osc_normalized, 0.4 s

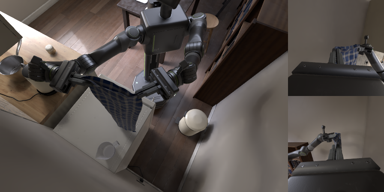R 546 -466 645, 50 86 9, 87 -50 0, 2. L 638 -311 658, 27 -95 17, -96 -28 0, 3. Camera 836 -354 1103, -38 11 -92, 25 97 1

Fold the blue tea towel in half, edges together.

[0.004, -0.002, -0.002, 0.000, 0.000, 0.000, 1.00, 0.003, 0.003, -0.006, 0.000, 0.000, 0.000, 1.00]
